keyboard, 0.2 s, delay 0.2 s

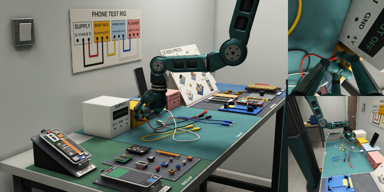R -18 413 1444, -49 76 43, -51 -65 56, 19, tips 0 30 106, 6 3 153, -15 9 156. Base. Camera 454, 0 22 98, 100 1 0

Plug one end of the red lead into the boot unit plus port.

> z14 thumb 0 0 -1 middle 1 0 0
